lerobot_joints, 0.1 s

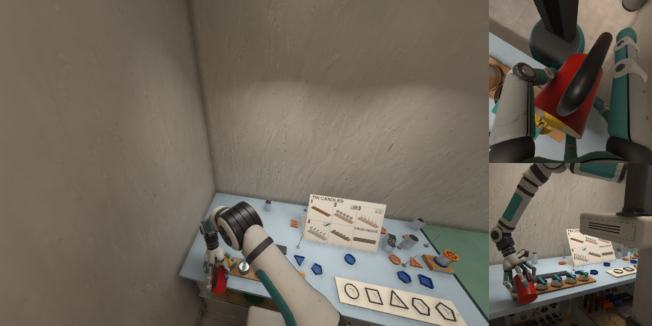R joints -51 67 80 10 63 -24, 328 391 924, -43 -28 -85, 29 86 -43, 77, tips 0 -46 146, 99 -33 140, 26 38 146, -27 39 146, -89 -29 145. Torso joints 893. Base. Camera 29 208 1854, 79 15 -59, 19 -98 0
{"j1.pos": -50.7, "j2.pos": 67.3, "j3.pos": 79.8, "j4.pos": 10.1, "j5.pos": 63.1, "j6.pos": -23.7, "grip.pos": 49, "thumb_x.pos": 0.0, "thumb_y.pos": -45.6, "thumb_z.pos": 146.2, "index_x.pos": 99.4, "index_y.pos": -32.6, "index_z.pos": 140.3, "middle_x.pos": 26.3, "middle_y.pos": 38.0, "middle_z.pos": 146.2, "ring_x.pos": -27.3, "ring_y.pos": 39.3, "ring_z.pos": 146.4, "little_x.pos": -89.3, "little_y.pos": -28.9, "little_z.pos": 145.5, "t1.pos": 892.7, "forward.pos": 0.0, "left.pos": 0.0, "turn_left.pos": 0.0}

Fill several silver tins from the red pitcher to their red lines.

{"j1.pos": -51.8, "j2.pos": 65.7, "j3.pos": 82.5, "j4.pos": 8.5, "j5.pos": 59.3, "j6.pos": -21.1, "grip.pos": 39, "thumb_x.pos": 0.0, "thumb_y.pos": -19.5, "thumb_z.pos": 137.3, "index_x.pos": 100.4, "index_y.pos": -32.6, "index_z.pos": 139.8, "middle_x.pos": 13.7, "middle_y.pos": 18.6, "middle_z.pos": 139.2, "ring_x.pos": -13.6, "ring_y.pos": 18.8, "ring_z.pos": 139.4, "little_x.pos": -89.2, "little_y.pos": -28.9, "little_z.pos": 145.5, "t1.pos": 892.8, "forward.pos": -0.1, "left.pos": 0.0, "turn_left.pos": 0.0}
